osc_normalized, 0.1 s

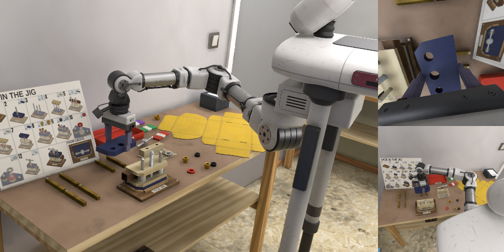R 759 118 927, 0 0 -100, 100 -3 0, 73. Base. Camera -76 1175 1547, 44 -82 -37, -86 -50 9

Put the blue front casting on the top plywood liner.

[-0.124, 0.008, 0.068, 0.001, -0.001, -0.045, -0.15, 0.000, 0.000, 0.000]
